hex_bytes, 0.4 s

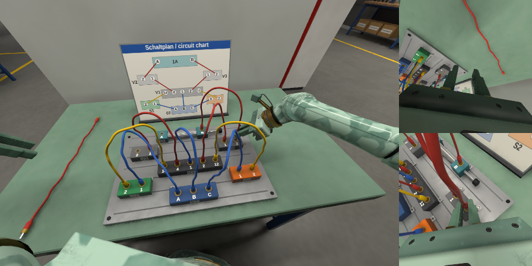R 150 408 377, -59 77 24, 37 0 93, 13. L -465 316 230, 30 90 31, -69 -1 72, 34. Base. Head 12 47. Camera 495, 0 74 68, 100 0 0

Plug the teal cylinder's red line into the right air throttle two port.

7AF7FF85E8167F7813FFF800800800800800800B20800800800800800
